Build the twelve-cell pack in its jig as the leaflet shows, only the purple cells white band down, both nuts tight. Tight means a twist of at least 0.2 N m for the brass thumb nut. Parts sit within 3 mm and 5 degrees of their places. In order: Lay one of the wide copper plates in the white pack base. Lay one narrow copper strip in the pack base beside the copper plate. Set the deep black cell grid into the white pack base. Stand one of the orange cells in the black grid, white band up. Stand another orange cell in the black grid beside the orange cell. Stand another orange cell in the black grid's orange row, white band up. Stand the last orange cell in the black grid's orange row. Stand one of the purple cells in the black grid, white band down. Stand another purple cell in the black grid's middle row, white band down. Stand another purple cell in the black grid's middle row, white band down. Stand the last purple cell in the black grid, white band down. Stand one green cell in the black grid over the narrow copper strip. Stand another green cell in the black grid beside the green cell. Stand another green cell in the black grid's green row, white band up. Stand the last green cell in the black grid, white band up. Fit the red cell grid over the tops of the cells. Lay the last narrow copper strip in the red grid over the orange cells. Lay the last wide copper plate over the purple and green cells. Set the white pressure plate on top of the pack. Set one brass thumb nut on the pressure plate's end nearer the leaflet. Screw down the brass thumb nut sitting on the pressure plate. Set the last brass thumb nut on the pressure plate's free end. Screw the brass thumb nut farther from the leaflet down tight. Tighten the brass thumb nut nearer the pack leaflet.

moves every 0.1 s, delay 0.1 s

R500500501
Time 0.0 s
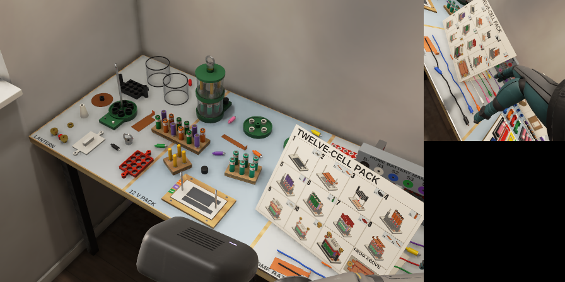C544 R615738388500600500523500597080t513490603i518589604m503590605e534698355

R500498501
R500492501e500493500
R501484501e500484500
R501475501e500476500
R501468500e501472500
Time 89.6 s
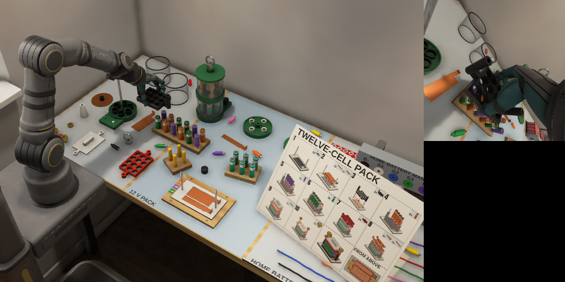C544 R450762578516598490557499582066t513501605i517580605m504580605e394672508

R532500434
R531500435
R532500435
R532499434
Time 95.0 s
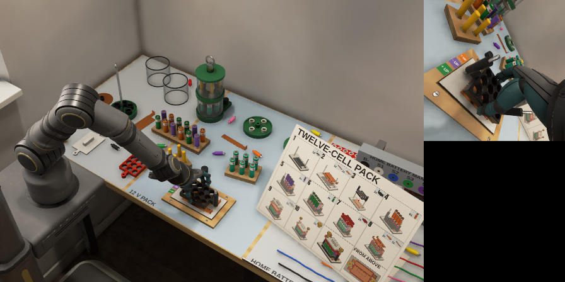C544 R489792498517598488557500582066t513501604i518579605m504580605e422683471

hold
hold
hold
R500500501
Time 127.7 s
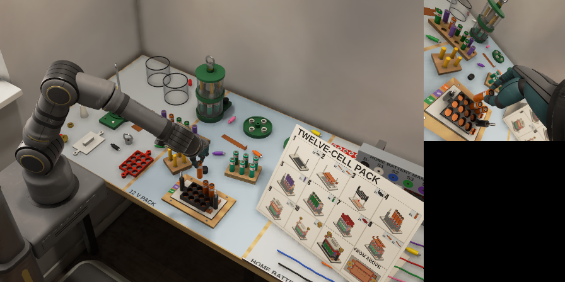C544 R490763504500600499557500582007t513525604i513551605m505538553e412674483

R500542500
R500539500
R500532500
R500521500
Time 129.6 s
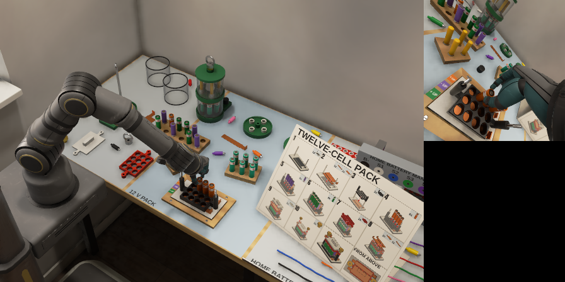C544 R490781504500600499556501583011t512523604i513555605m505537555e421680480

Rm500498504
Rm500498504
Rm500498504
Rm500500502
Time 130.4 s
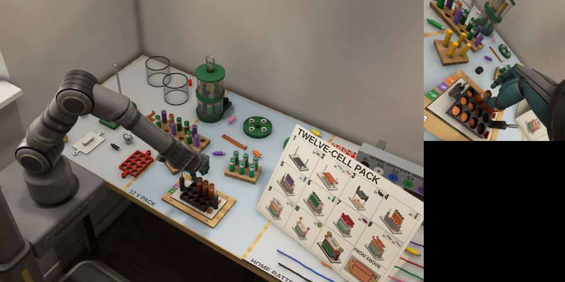C544 R490777504500600499557500582014t512521604i513559605m505536561e420679481

R483474549500487500500m500501501
R479486562500482500500m500501501
R478494568500480500500
R477498570500478500500
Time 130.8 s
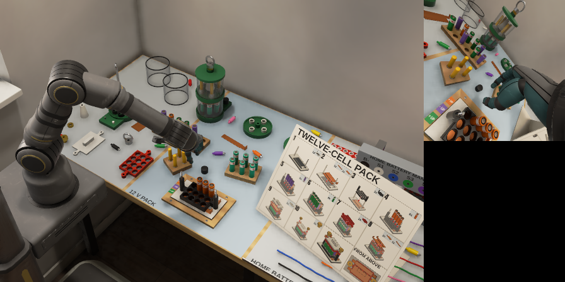C544 R485769519500600499544500590015t512520604i513559605m505537562e414675485

R476499571501478500500
R476500571501478500500
R476500571501478500500
R476500571500478500500
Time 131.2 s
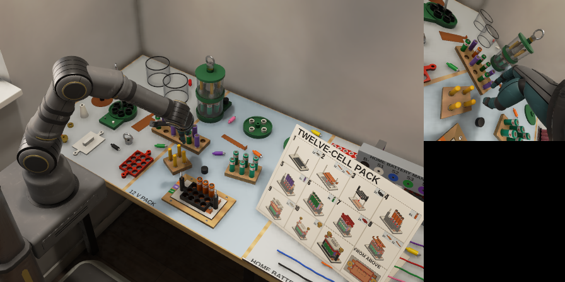C544 R477769541500600500522500598015t512520604i513559605m505537562e415676490

R476500571500478500500
R476500571500477500500
R477501569500479500500
R478502566501482500500
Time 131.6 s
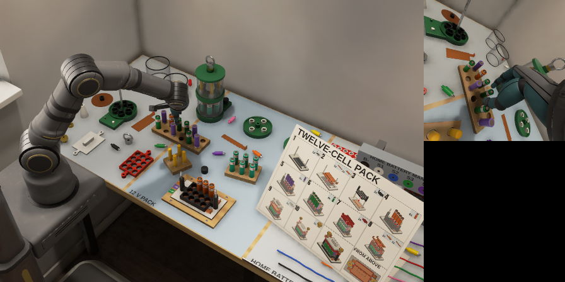C544 R470769563500600500498501600015t512520604i513559605m505537562e419679498

R481509554501486500500
R487518536
R493522519
hold
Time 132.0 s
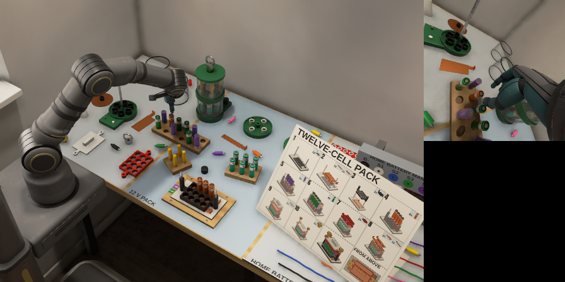C544 R464773580500600500483500598015t512520604i513559605m505537562e424686507

hold
R501502501500500500500
R501501500
hold
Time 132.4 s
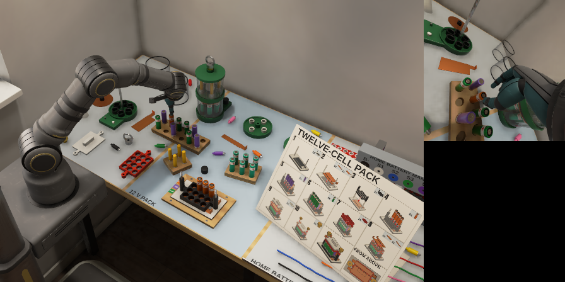C544 R464775580500600500482500598015t512520604i513559605m505537562e425687507

hold
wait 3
R499507499
R499514499
R499519498
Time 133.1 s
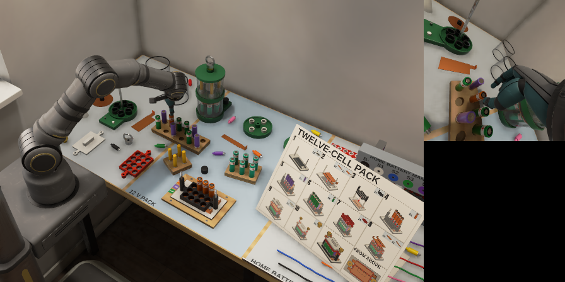C544 R464776580500600500482500598015t512520604i513559605m505537562e426687507

R500518499
R500512499
R500507500
hold
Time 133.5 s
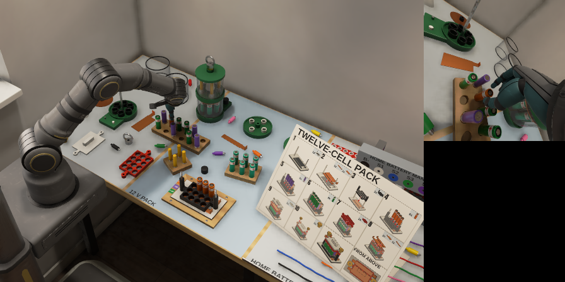C544 R464782580500600500482500598015t512520604i513559605m505537562e428690508

hold
hold
Rt501502501i500497500
Rt501504501i500495500
Ri500495500
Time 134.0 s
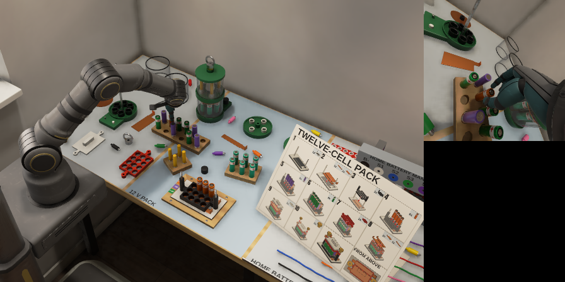C544 R464782580500600500482500598014t513521605i513558605m505537562e428690508

Rt500505500i500495500
Rt500506500i500495500
Rt499506500i500494500
Rt500503499i500497499
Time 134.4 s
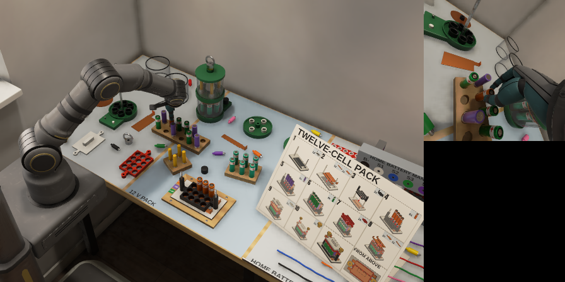C544 R464782580500600500482500598007t513525605i513553606m505537562e428690508

Rt500506498i501493498m500500499
Rt501510496i502490496m500500497
hold
Rt501512497i502489497m500500497
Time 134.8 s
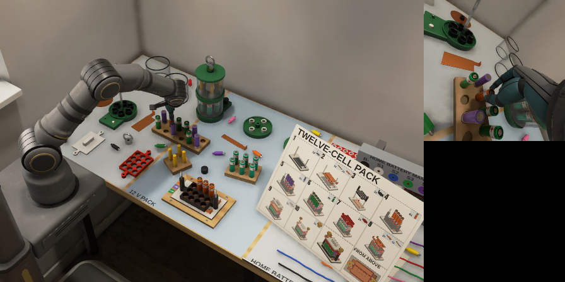C544 R464782580500600500482500598005t513526605i513552605m505537560e428690508

Ri501490497m500500497
Rt501511497
hold
Rm500500497
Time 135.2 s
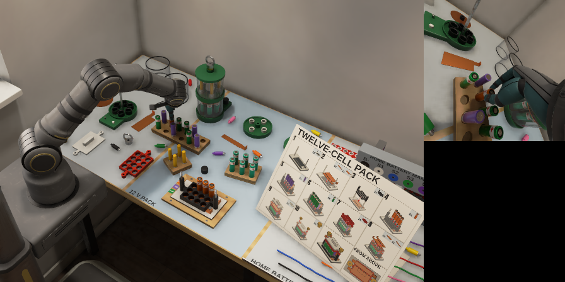C544 R464782580500600500482500598005t513527605i513552605m506537557e428690508

hold
hold
R500483500m500500498
R500466500
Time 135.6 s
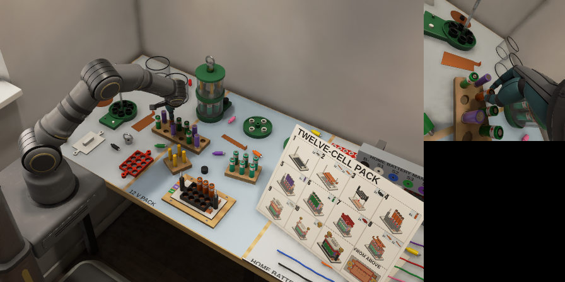C544 R464782580500600500482500598005t513527605i513552605m506537555e428690508

R500446499
R501438496
R505439483500502501500
R510448468500503501500
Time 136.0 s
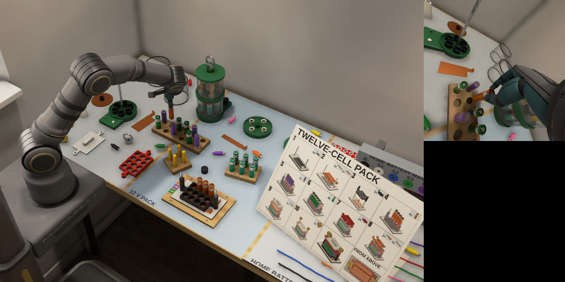C544 R464767580501600500482500598005t513527605i513552605m506537553e423684506

R515465451500505501500
R518480440500506500500
R520492434500507500500
R520497431500507500500
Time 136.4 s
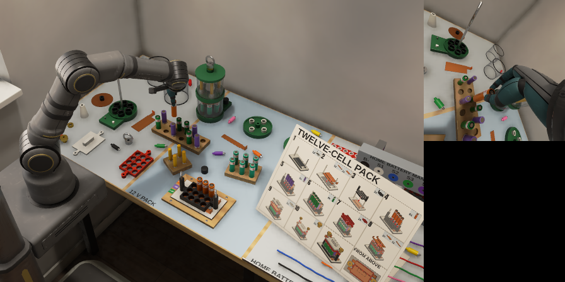C544 R468756565500600500488500599005t513527605i513552605m506537553e416678499

R521499431499507501500
R521500430499507501500
R521500431499507501500
R520500430500507500500
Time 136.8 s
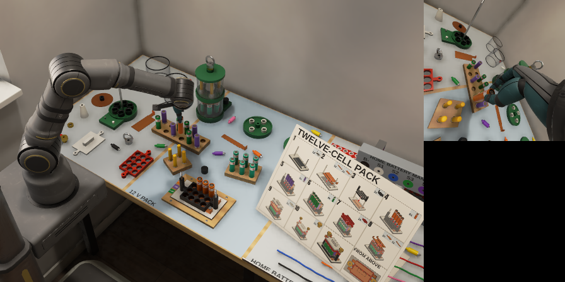C544 R475755543500600500495500600005t513527605i513552605m506537553e413675492

R520500431500507500500
R520501432500507500500
R519505436499507500500
R518510442499506500500
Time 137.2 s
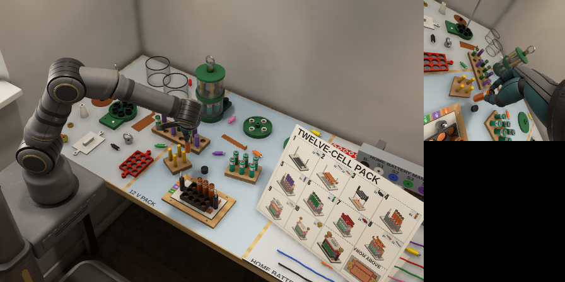C544 R481755521500600501503499600005t513527605i513552605m506537553e413675487

R513518456
R508523472
R504520487500501500500
R502512495
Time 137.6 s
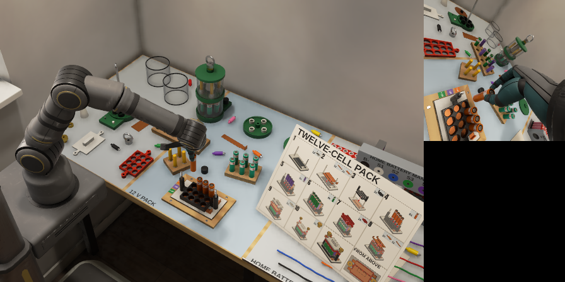C544 R485761508500600500507500600005t513527605i513552605m506537553e417677483

hold
hold
hold
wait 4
R500513500
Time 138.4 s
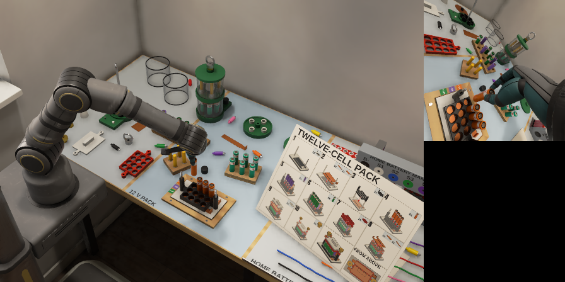C544 R485763507500600500508500600005t513527605i513552605m506537553e418678482

R500527500
R500539500
R499543501
R499539501
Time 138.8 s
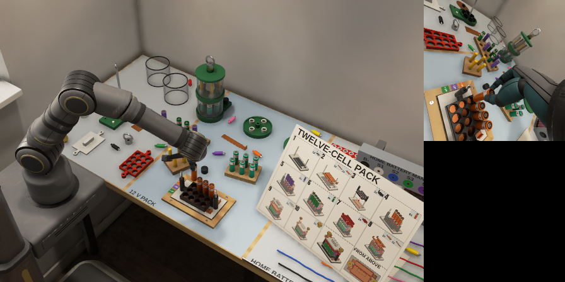C544 R486771507500600500508500600005t513527605i513552605m506537553e421680481

R499533501
R500521500
hold
hold
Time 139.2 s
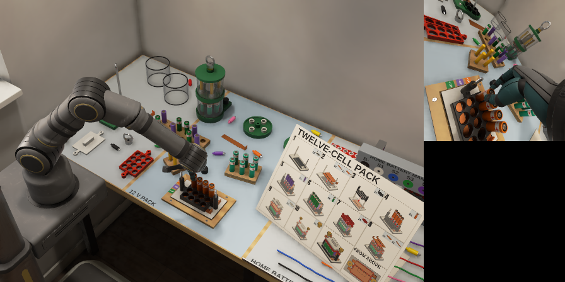C544 R485781507500600500508500600005t513527605i513552605m506537553e426684480

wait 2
R500500501t501505499i501494499
Rt500500501i500499500
Rt500499500i500501500
Rt500499500i500502500
Rt500498499i500502499
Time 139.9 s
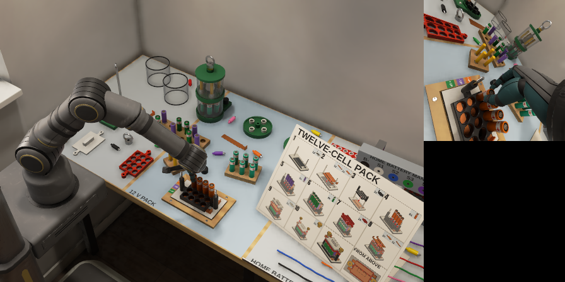C544 R485781507500600500508500600008t513525605i513553606m506537553e426684480

Rt500497500i500503500
Rt500497500
Rm500500501
Rt500500499m500499505
Rm500499506
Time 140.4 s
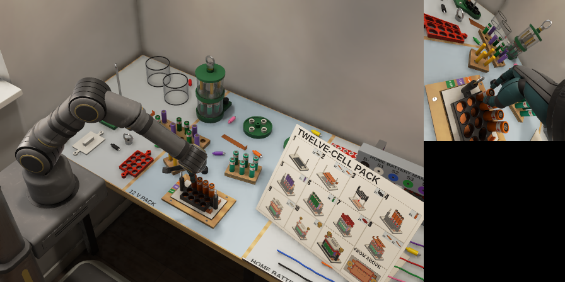C544 R485781507500600500508500600012t513522605i513556606m506537554e426684480

Ri500499500
Rm500500504
Rm500501503
Rm500500502
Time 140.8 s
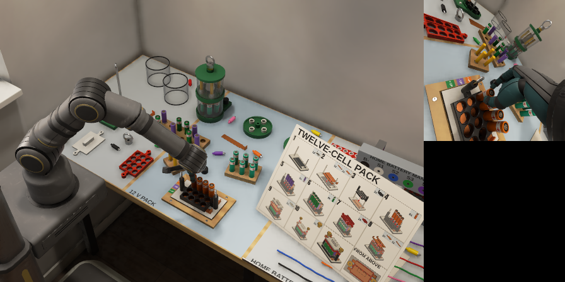C544 R485781507500600500508500600011t513523604i513556606m506536560e426684480

R500497500t500497500i500503499m500500502
R500483501
R501467506500501500500i500503500
R501463524500504500500
R502469544500507500500
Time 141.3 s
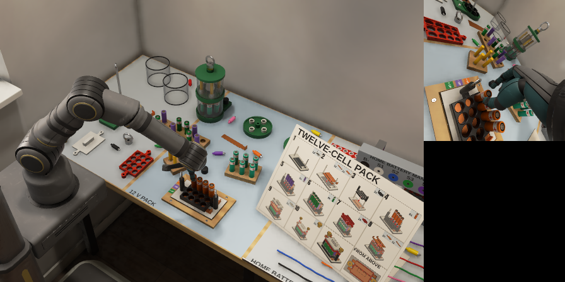C544 R485777507500600500508500600014t513520604i513558605m506536563e425682481

R502481562500510500500
R503490571500512500500
R502496575500513500500
R502499576500513500500
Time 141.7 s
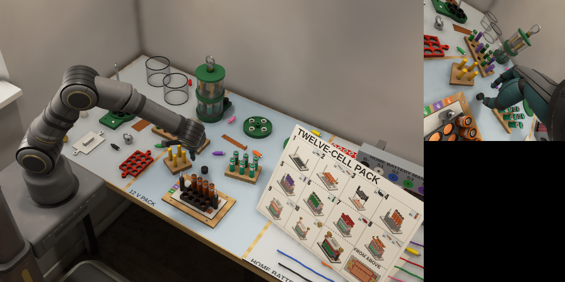C544 R486769523500600500517500599015t513520604i513559606m506536563e421679487

R502501573500512500500
R502505567500510500500
R502514550500507499500
R501521531
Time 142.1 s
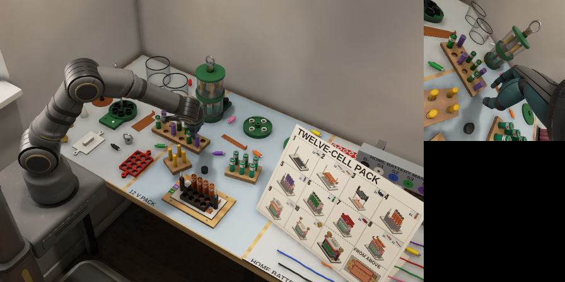C544 R487770546499600499530501595015t513520604i513559606m506536563e421680495

R501520514501502499500
R500512505501501500500
R500505502
hold
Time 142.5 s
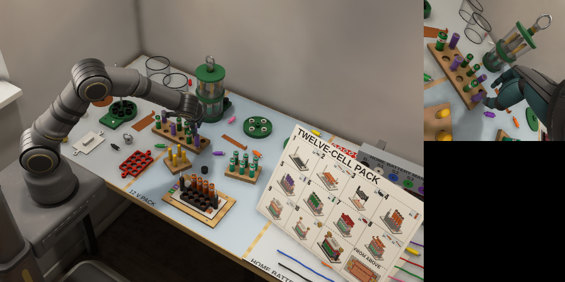C544 R487775554500600500534500594015t513520604i513559606m506536563e424683498

hold
hold
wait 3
R501507500
R501514500
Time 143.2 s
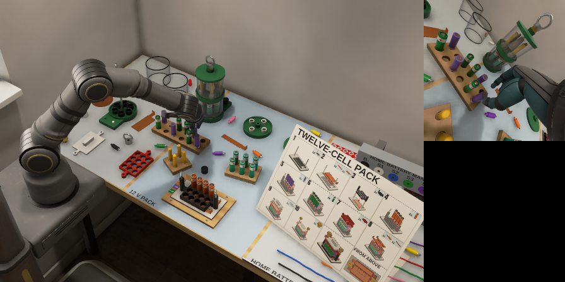C544 R487776554500600500534500594015t513520604i513559606m506536563e425683498

R502519500
R501518500
R500512500
R500506500
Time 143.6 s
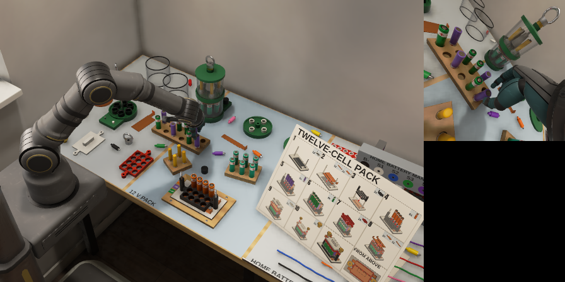C544 R487780554500600500534500594015t513520604i513559606m506536563e427686498

hold
hold
hold
R500500500t500502501i500496500
Rt500504501i500494500
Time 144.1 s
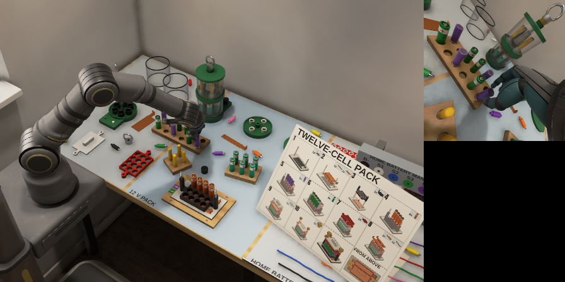C544 R487782554500600500534500594015t513520604i513559606m506536563e428686498

Ri500494500
Rt500506500i500494500
Rt500506500i500494500
Rt500506500
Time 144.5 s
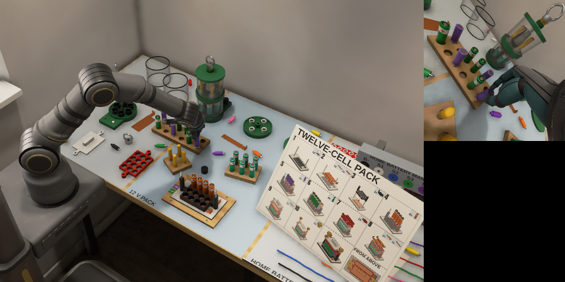C544 R487782554500600500534500594007t513524605i513553606m506536563e428686498

Rt500504498i501495498
Rt501508497i502491497m500500498
Rt501510496i502489496m500500497
Rt501511497
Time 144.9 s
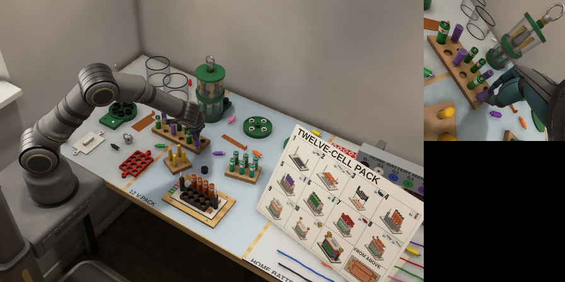C544 R487782554500600500534500594006t513525605i513551606m506536562e428686498

Rm500500497
Rm500500497
hold
Rm500500497
hold
R500490500
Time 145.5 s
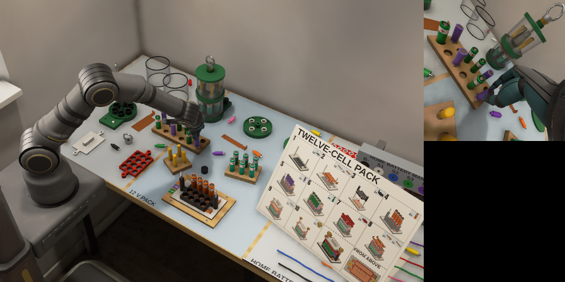C544 R487782554500600500534500594005t513525605i513551606m506536557e428686498

R500473500m500500497
R500453500
R500437498500502500500
R502435490500507500500
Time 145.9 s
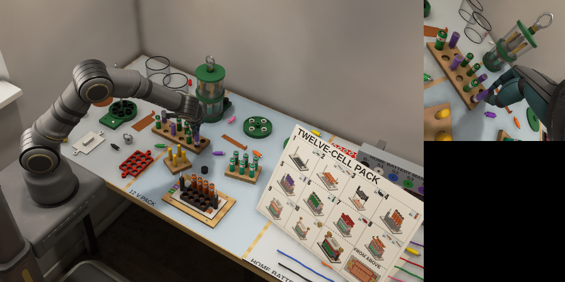C544 R487774554500600500534500594006t513525605i513551606m506536554e425684498

R504444477500514500500m500501499
R505460463500520500500
R507477453500524500500
R507488448500525500500
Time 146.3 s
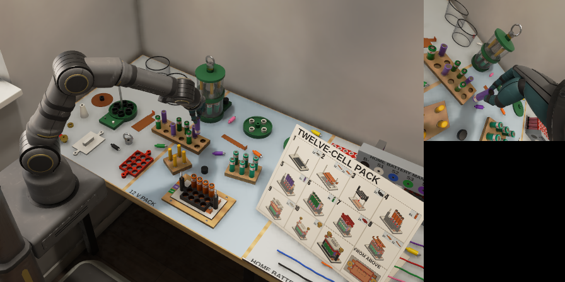C544 R488757547500600500547500588006t513525605i513551606m506537553e415676496

R508496447500526500500
R508499446499526500500
R508500446499526500500
R508500446499526500500
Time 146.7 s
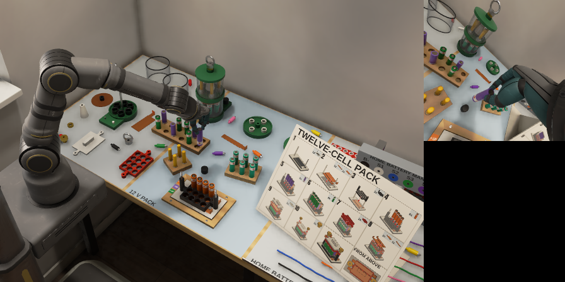C544 R491755530500600500570500572006t513525605i513551606m506537552e408672493

R508499446500526500500
R508500445500527500500
R508500445500526500500
R508502446500526500500
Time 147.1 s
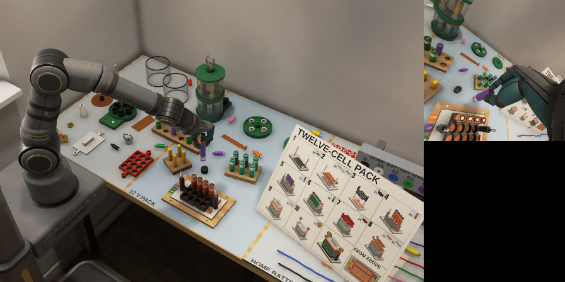C544 R493755510500600500589500546006t513525605i513551606m506537552e403670490

R508505447500526500500
R507513454500522500500
R505522466499517500500
R503523479499510500500
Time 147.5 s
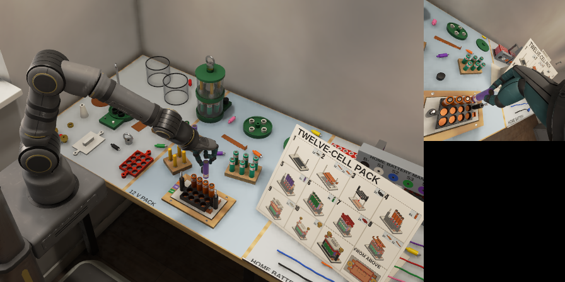C544 R496758495500600501597499522006t513526605i513551606m506537552e404671489

R502517490
hold
R500503499
hold
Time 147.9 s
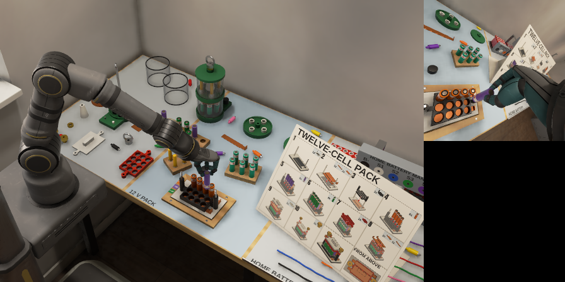C544 R496763493500600500598500518006t513526605i513551606m506537552e406671489

hold
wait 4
R501513501
R502526501
R502539501
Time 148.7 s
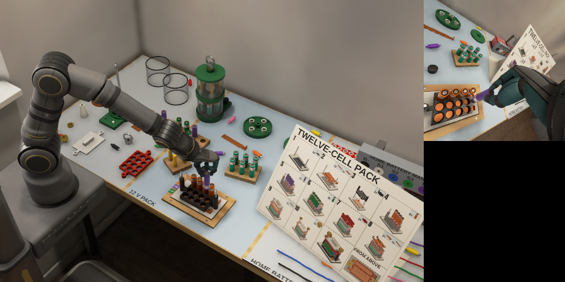C544 R496764493500600500598500518006t513526605i513551606m506537552e408672488

R502542501
R501539500
R500533500
R500521500
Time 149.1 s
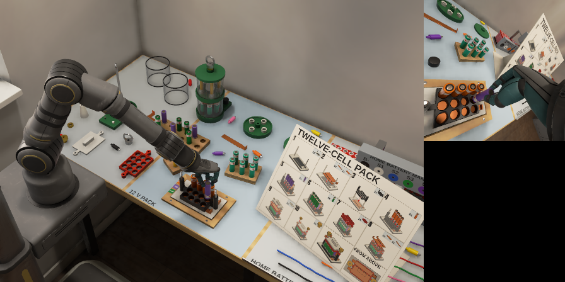C544 R497777493500600500598500518006t513526605i513551606m506537552e416676482

hold
Rt502511497
hold
hold
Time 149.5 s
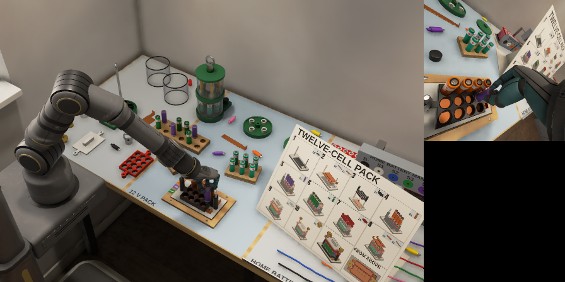C544 R497781493500600500598500518006t513526605i513551606m506537552e417678479

hold
Rt501505499i501495499
Rt499500500i500499500
Rt500499500i500501500
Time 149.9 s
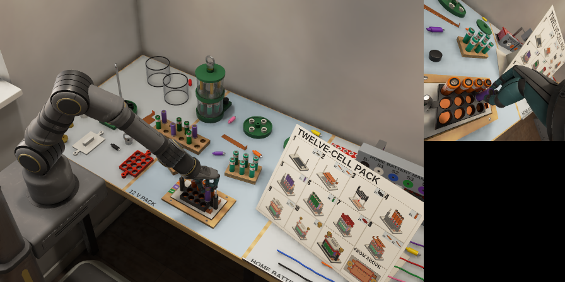C544 R497781493500600500598500518007t513525605i513552606m506537552e417678479

Rt500498500i500501500
Rt500498500i500502500
Rt500497500i500503500
Rt500498500
